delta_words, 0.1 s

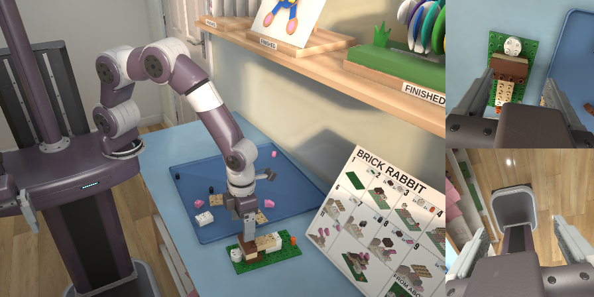R -463 482 486, 0 100 0, -90 0 -43, 94. L 23 642 647, 1 100 -1, -33 1 94, 73. Base. Camera 742, -2 52 85, 100 5 0

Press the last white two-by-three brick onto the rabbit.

R right 0 tipaway 0 L left 30 up 16 away 33 ccw 2 B500500500
